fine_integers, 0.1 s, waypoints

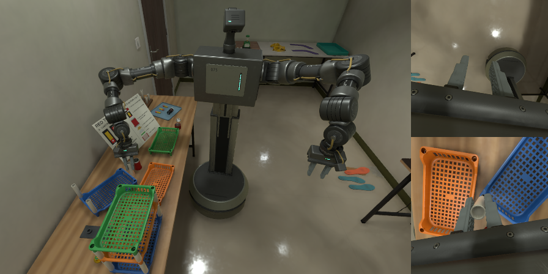R 547 -425 156, 32 13 -94, 37 -93 0, 18. L 577 412 336, 0 1 -100, -13 -99 -1, 36. Base. Camera 1147 74 943, -75 -13 -65, -18 98 1
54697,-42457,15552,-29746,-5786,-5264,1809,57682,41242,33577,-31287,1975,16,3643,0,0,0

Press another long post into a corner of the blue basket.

54724,-42448,13899,-29752,-5727,-5279,39,57619,41329,33568,-31362,1997,-51,3643,4,0,0
